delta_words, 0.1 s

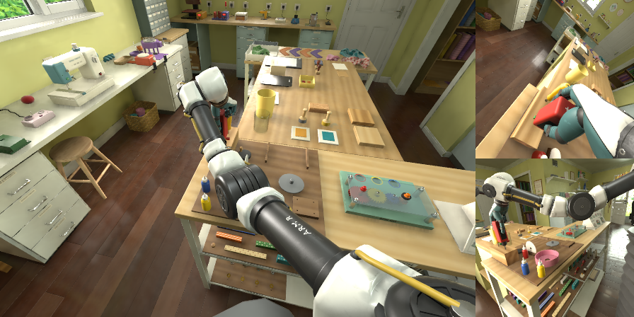R -60 433 650, -1 100 -1, 21 1 98, 36, tips 15 21 124, 24 72 125, 6 72 125, -10 40 63, -21 39 56. Base. Head -23 42. Camera 617, 0 69 73, 100 0 0

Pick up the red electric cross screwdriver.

R right 0 tipaway 0 close 15t502523494i498487497m500489497r500500496l501500498 B500500500
